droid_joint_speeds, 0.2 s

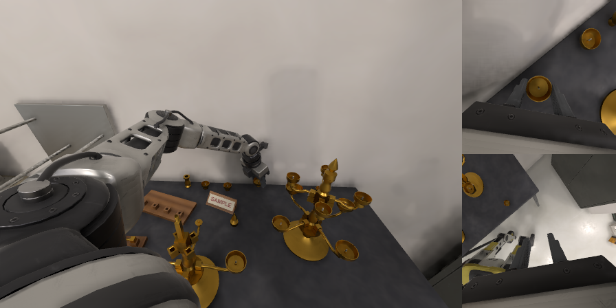R joints 128 79 -96 125 109 -100 29, 334 -299 369, 19 7 -98, 35 -94 0, 35. L joints 79 55 -106 67 91 -45 8, 565 406 60, 34 -4 -94, -11 -99 0, 47. Torso joints 464. Base. Head 48 33. Camera 100 66 558, 56 62 -54, 74 -67 0

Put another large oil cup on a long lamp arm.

[0.01, 0.00, 0.01, 0.00, 0.01, -0.01, 0.01, 0.69, 0.33, 0.60, -0.16, 0.73, 0.23, -0.10, -0.85, 0.67, -0.001, 0.000, 0.000, 0.00, 0.00, 0.00]
